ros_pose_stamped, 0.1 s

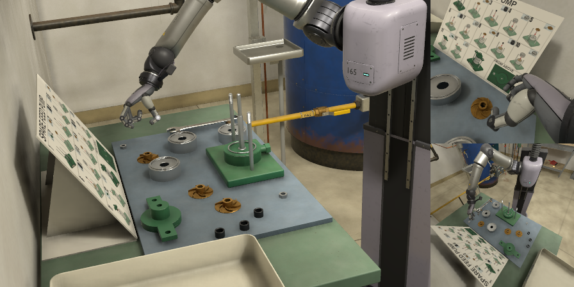R 556 -355 91, 14 45 -88, 96 -29 0, 26, tips 13 12 91, 13 66 91, 6 37 62, -8 34 55. Base. Camera 1228 890 658, -53 -74 -41, -79 61 -8
pose: {position: {x: 0.5558, y: -0.3548, z: 0.0914}, orientation: {x: -0.781, y: -0.576, z: -0.195, w: 0.146}}
gripper: {position: 0.0263}
thumb: {thumb_x: 0.0130, thumb_y: 0.0123, thumb_z: 0.0909}
index: {index_x: 0.0133, index_y: 0.0658, index_z: 0.0912}
middle: {middle_x: 0.0055, middle_y: 0.0366, middle_z: 0.0619}
ring: {ring_x: -0.0082, ring_y: 0.0339, ring_z: 0.0554}
base: {forward: 0.0000, left: 0.0000, turn_left: 0.000}

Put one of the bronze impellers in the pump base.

pose: {position: {x: 0.5582, y: -0.3533, z: 0.0456}, orientation: {x: -0.781, y: -0.575, z: -0.196, w: 0.144}}
gripper: {position: 0.0283}
thumb: {thumb_x: 0.0129, thumb_y: 0.0111, thumb_z: 0.0903}
index: {index_x: 0.0134, index_y: 0.0671, index_z: 0.0912}
middle: {middle_x: 0.0055, middle_y: 0.0365, middle_z: 0.0626}
ring: {ring_x: -0.0086, ring_y: 0.0341, ring_z: 0.0555}
base: {forward: -0.0002, left: -0.0001, turn_left: 0.000}
